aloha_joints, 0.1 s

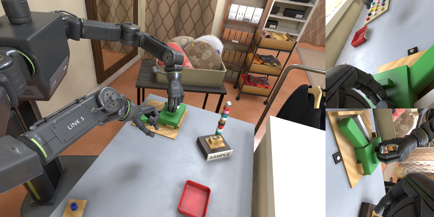R joints 91 78 -97 138 45 -46 -2, 473 -223 128, 60 -27 -76, 41 91 0, 12, tips 13 22 104, 13 56 105, 5 37 63, -8 34 55, -18 32 50. L joints 80 24 -86 79 101 -56 -35, 554 -8 57, 0 0 -100, -13 99 0, 31, tips 13 -18 105, 20 -61 105, 5 -61 105, -8 -33 56, -18 -33 50. Torso joints 657. Base. Camera 439 -676 585, 9 77 -63, 100 -6 8
[1.392, 0.425, -1.492, 1.371, 1.768, -0.985, -0.617, 0.38, 0.013, -0.018, 0.105, 0.020, -0.061, 0.105, 0.005, -0.061, 0.105, -0.008, -0.033, 0.056, -0.018, -0.033, 0.050, 1.588, 1.356, -1.697, 2.403, 0.792, -0.806, -0.032, 0.15, 0.013, 0.022, 0.104, 0.013, 0.056, 0.105, 0.005, 0.037, 0.063, -0.008, 0.034, 0.055, -0.018, 0.032, 0.050, 0.657, 0.000, 0.000, 0.000]

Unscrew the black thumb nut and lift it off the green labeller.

[1.390, 0.423, -1.490, 1.365, 1.774, -0.991, -0.633, 0.38, 0.013, -0.018, 0.105, 0.020, -0.061, 0.105, 0.005, -0.061, 0.105, -0.008, -0.034, 0.056, -0.018, -0.033, 0.051, 1.588, 1.356, -1.697, 2.403, 0.792, -0.806, -0.032, 0.15, 0.012, 0.022, 0.104, 0.013, 0.057, 0.105, 0.005, 0.037, 0.062, -0.009, 0.034, 0.056, -0.017, 0.032, 0.050, 0.657, 0.000, 0.000, 0.000]
